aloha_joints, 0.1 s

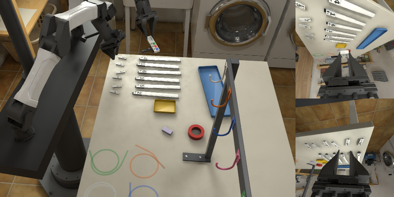R joints 71 59 42 73 121 81, 274 172 61, 51 -9 -85, 19 98 1, 31. L joints 9 4 106 39 62 -44, 433 191 172, 38 -53 -76, 85 51 7, 23. Camera 605 -838 961, -11 65 -75, 99 17 0
[0.149, 0.075, 1.852, 0.679, 1.086, -0.769, 0.31, 1.242, 1.037, 0.740, 1.267, 2.108, 1.409, 0.42]

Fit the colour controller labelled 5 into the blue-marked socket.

[0.149, 0.075, 1.852, 0.679, 1.086, -0.769, 0.18, 1.237, 1.065, 0.729, 1.250, 2.103, 1.389, 0.42]
